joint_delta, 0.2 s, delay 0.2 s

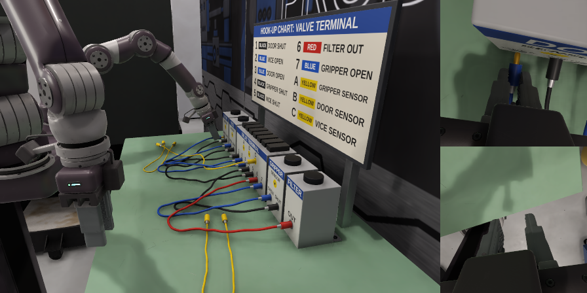R joints 52 14 6 126 0 33 -42, 250 -430 167, 0 0 -100, -18 -98 0, 30. L joints 16 56 5 79 18 19 -33, 616 326 49, 39 1 -92, -1 -100 -1, 15. Torso joints 733. Base. Camera 345 -841 448, 23 91 -35, 97 -25 -1

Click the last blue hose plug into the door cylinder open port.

R499501500499499500502500 L497517490476483514520486 B500500500
